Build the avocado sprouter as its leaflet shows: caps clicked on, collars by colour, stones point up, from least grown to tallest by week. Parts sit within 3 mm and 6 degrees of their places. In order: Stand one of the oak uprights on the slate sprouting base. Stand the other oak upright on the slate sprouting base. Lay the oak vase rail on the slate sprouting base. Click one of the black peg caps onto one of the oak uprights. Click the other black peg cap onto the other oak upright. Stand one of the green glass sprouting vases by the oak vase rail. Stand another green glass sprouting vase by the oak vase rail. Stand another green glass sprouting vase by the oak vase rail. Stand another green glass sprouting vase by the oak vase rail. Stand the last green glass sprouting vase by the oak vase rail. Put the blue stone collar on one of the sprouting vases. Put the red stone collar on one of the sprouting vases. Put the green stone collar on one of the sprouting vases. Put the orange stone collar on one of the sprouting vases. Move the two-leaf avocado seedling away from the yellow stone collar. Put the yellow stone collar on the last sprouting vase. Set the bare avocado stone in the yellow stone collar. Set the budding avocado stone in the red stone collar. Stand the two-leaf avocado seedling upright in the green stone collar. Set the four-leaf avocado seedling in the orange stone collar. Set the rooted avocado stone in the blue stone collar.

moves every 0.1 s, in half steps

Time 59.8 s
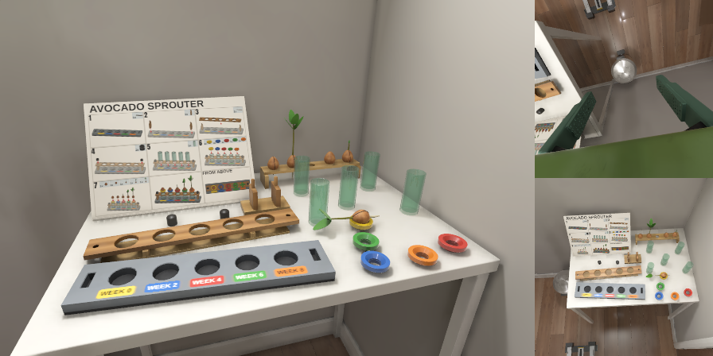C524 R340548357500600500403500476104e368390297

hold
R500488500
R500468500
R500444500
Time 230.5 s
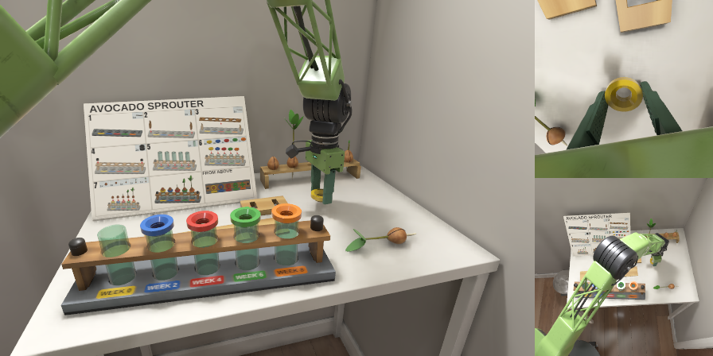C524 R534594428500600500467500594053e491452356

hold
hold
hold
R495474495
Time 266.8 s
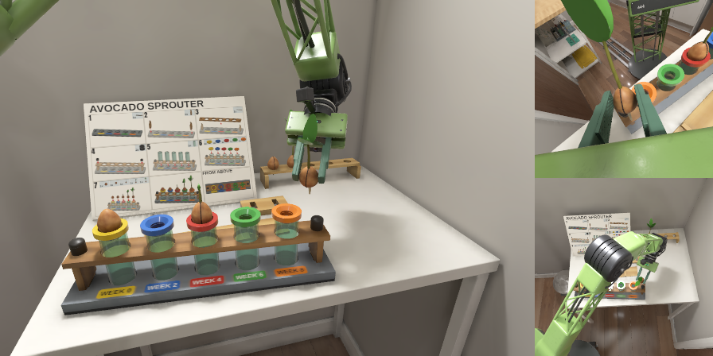C524 R515556371481554418403500523034e485442350

R431464474455456506500
R429466476455458504500
R424478477460462498500
R424494479468470497500
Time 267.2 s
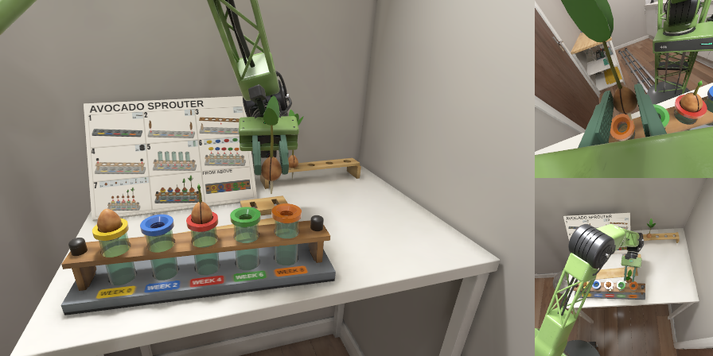C524 R499549365508526404400500492034e468442359

R441516486480482497500
R467532493492494499500
R486526498
R494510499
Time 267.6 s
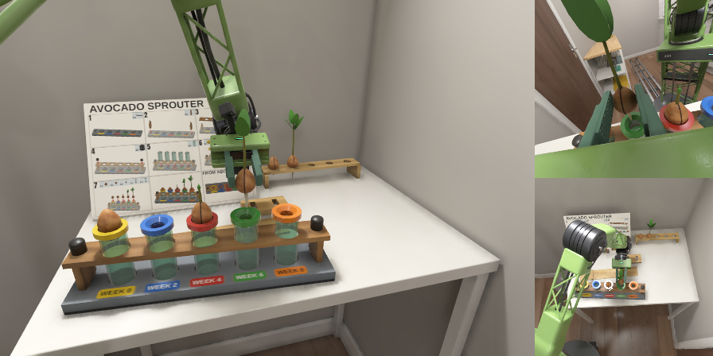C524 R491553364515517403401500484034e461446365

hold
hold
hold
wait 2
R500510500
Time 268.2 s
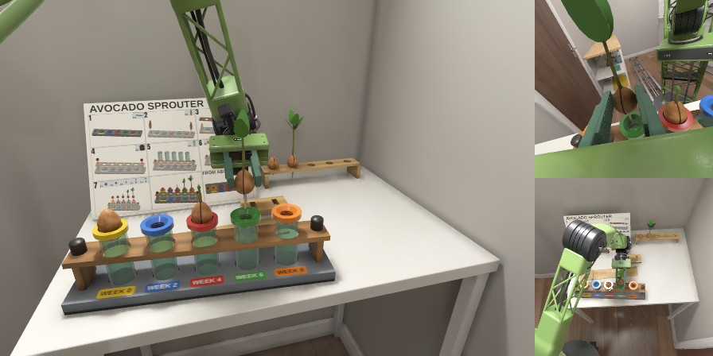C524 R491553363515517403401500484034e461446365

R500522500
R500534500
R500540500
R500544500
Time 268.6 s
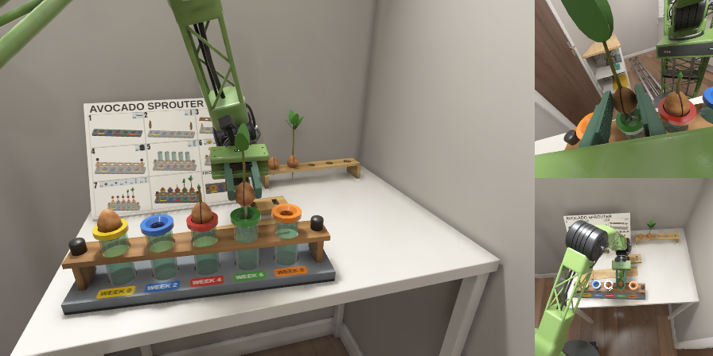C524 R491560363515517403401500484034e462451368

R500542500500500500500
R500530500
R500516502
R500506500
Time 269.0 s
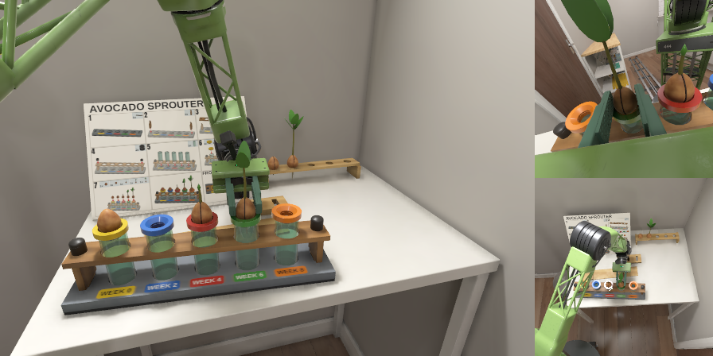C524 R491566364515517403401500484034e463456371

hold
hold
R500502500500500500512
hold
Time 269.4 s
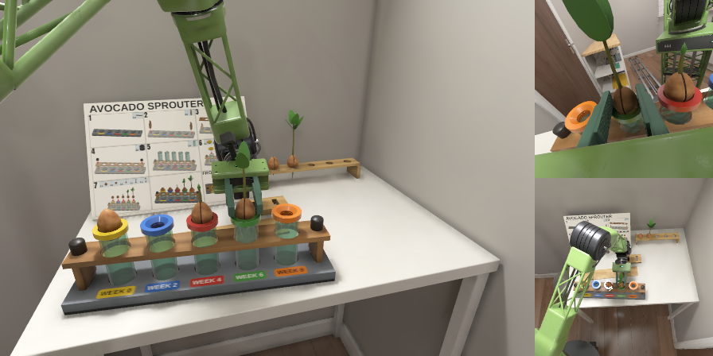C524 R491567364515517403401500484043e463456371

R500500500
R500498500
hold
hold
R498498512
